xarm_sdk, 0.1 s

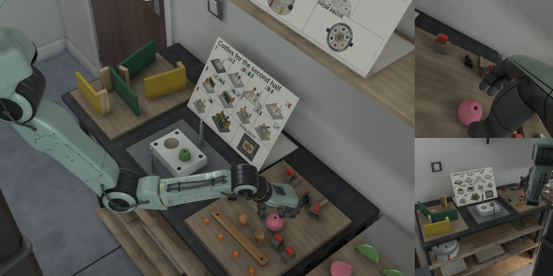R 532 -467 95, 0 0 -100, 86 -51 0, 66, tips 19 14 149, 31 98 150, 8 99 150, -13 48 79. Camera -315 -942 1434, 51 46 -73, 67 -75 0
arm.set_servo_cartesian([531.8, -467.5, 95.5, -179.8, -0.1, 59.0])
arm.set_gripper_position(483)
arm.move_thumb(19.0, 13.9, 148.7)
arm.move_index(31.0, 98.4, 149.8)
arm.move_middle(7.9, 98.5, 149.8)
arm.move_ring(-13.2, 48.1, 79.3)

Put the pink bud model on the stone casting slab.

arm.set_servo_cartesian([532.6, -467.0, 76.3, -179.8, -0.1, 59.0])
arm.move_thumb(19.0, 13.6, 148.7)
arm.move_index(30.2, 98.2, 149.8)
arm.move_middle(7.9, 98.6, 149.8)
arm.move_ring(-13.2, 48.1, 79.4)
